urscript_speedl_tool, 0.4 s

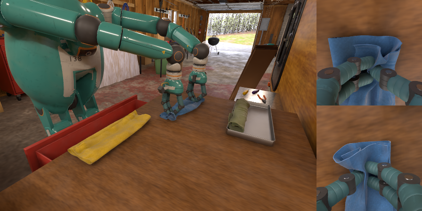R 66 319 646, 0 100 0, -77 0 64, 0, tips 0 -15 145, 12 1 146, -12 3 146. L 198 321 799, 1 100 0, 76 0 -65, 0, tips 0 9 142, 12 0 145, -12 -1 143. Base. Camera 1138, 1 41 91, 100 -3 0

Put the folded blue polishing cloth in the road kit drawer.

speedl(in_tool([0.002, 0.003, -0.016, 0.00, 0.00, 0.00]), a=5) # right
rq_move(255) # right
set_thumb([0.000, 0.000, 0.000]) # right
set_index([0.000, 0.000, 0.000]) # right
set_middle([0.000, 0.000, 0.000]) # right
speedl(in_tool([-0.002, -0.002, -0.014, 0.00, 0.00, 0.00]), a=5) # left
rq_move(255) # left
set_thumb([0.000, 0.000, 0.000]) # left
set_index([0.000, 0.000, 0.000]) # left
set_middle([0.000, 0.000, 0.000]) # left
set_base([0.000, 0.000, 0.000])
